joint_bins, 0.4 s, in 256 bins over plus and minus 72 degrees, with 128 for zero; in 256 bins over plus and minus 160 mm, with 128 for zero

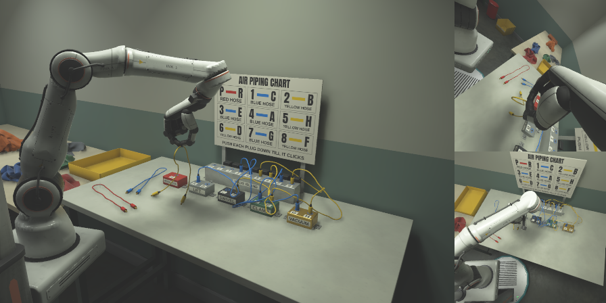R joints 53 13 85 -102 -129 97, 408 -294 253, 7 -1 -100, 24 97 1, 0, tips 25 57 155, 27 73 158, 10 64 89, -14 61 79, -31 59 72. Torso joints 471. Base. Camera -664 -718 596, 93 22 -30, 24 -97 1

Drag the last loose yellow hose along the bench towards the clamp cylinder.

137 150 117 118 120 106 1 128 128 128 128 128 128 128 128 128 128 128 128 128 128 128 128 128 128 128
